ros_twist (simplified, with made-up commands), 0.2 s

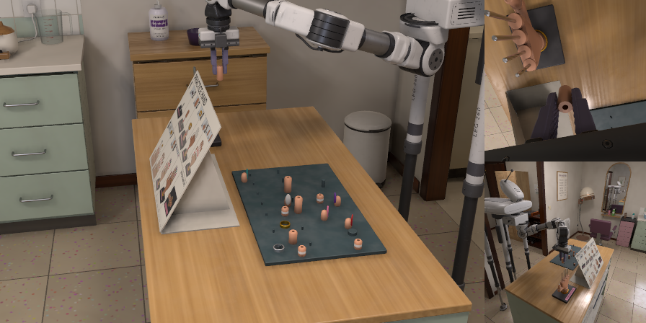R 760 -232 244, -1 0 -100, -99 14 1, 18. Base. Camera 1308 1527 825, -30 -85 -43, -94 33 0

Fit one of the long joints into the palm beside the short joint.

twist: {linear: {x: 0.085, y: -0.248, z: 0.094}, angular: {x: 0.00, y: 0.01, z: -0.04}}
gripper: {position: 0.000}
cmd_vel: {linear: {x: 0.000, y: 0.000}, angular: {z: 0.00}}
